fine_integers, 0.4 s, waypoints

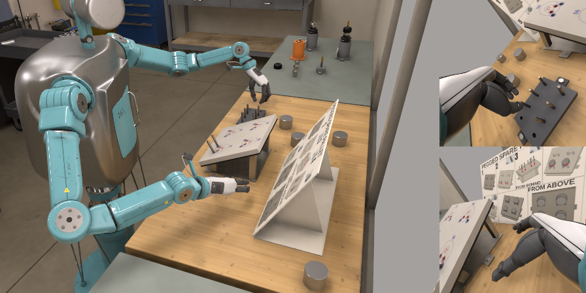R 483 -174 917, 13 84 -53, 98 -19 -7, 96, tips 15 -12 123, 21 106 124, 4 106 125. L 614 341 960, -1 0 -100, -81 58 1, 18, tips 15 -31 124, 21 -63 125, 4 -64 125. Base. Camera 493 -1077 1620, -3 84 -53, 100 2 -3
48329,-17409,91690,-17965,-14232,-9277,9600,1502,-1200,12308,2121,10564,12425,405,10633,12533,61377,34050,96016,14301,-27901,-51,1757,1501,-3073,12425,2117,-6304,12529,373,-6356,12546,0,0,0

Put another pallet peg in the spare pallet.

48320,-17420,91702,-17944,-14234,-9304,9600,1500,-1198,12309,2123,10560,12426,403,10630,12534,61383,34076,94362,14359,-27916,-79,1784,1529,-3120,12400,2116,-6208,12529,373,-6210,12545,2,-2,-1
